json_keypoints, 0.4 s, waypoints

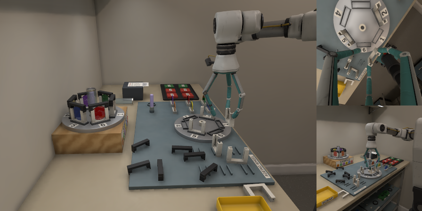R 431 -129 110, -9 3 -100, -100 -1 9, 64, tips 0 -38 200, 34 19 199, -34 19 199. Base. Camera 679 570 414, -2 -93 -37, -100 2 0
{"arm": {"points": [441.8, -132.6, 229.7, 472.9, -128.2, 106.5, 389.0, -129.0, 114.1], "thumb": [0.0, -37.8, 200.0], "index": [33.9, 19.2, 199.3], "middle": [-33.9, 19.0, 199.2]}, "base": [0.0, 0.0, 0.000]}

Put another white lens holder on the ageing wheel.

{"arm": {"points": [462.4, -197.6, 207.5, 480.6, -192.6, 84.1, 412.4, -194.8, 93.2], "thumb": [0.0, -38.0, 200.0], "index": [27.7, 16.9, 199.3], "middle": [-28.9, 17.4, 199.2]}, "base": [0.0, 0.1, 0.000]}
